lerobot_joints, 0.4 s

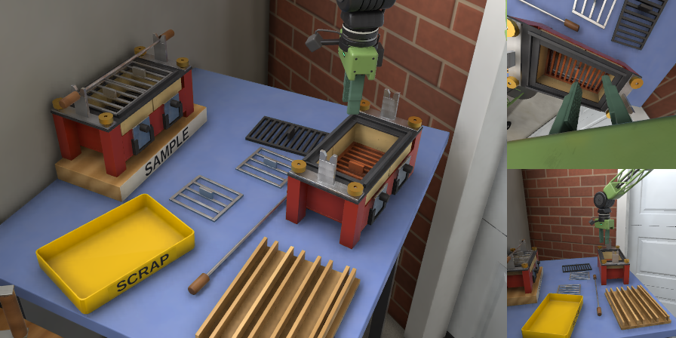R joints 8 41 84 0 55 99, 944 -122 181, 0 0 -100, 96 -29 0, 35. Torso joints 560. Base. Camera 65 416 797, 74 -29 -60, -35 -94 1
{"j1.pos": 7.9, "j2.pos": 41.2, "j3.pos": 83.8, "j4.pos": 0.3, "j5.pos": 55.1, "j6.pos": 98.9, "grip.pos": 34, "t1.pos": 560.1, "forward.pos": 0.0, "left.pos": 0.0, "turn_left.pos": 0.0}

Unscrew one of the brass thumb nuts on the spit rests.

{"j1.pos": 12.8, "j2.pos": 40.6, "j3.pos": 82.8, "j4.pos": 0.0, "j5.pos": 56.3, "j6.pos": 128.6, "grip.pos": 34, "t1.pos": 560.1, "forward.pos": -0.1, "left.pos": 0.0, "turn_left.pos": 0.0}
